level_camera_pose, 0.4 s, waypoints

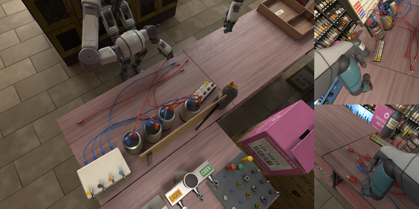R 116 1109 906, 8 99 11, 81 0 -59, 10, tips 24 37 133, 26 80 135, 9 54 92. L 495 862 943, 0 100 0, 11 0 99, 11, tips 24 -36 133, 26 -80 135, 9 -55 93. Base. Camera 1184, 4 91 40, 100 -4 0
R529777476508599511581500441010t500500500i500500500m500500500 L624715486500600500511500599011t500500500i500500500m500500500 B500500500

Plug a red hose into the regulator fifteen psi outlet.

R529796479509599511580499441010t500499500 Lm499500499
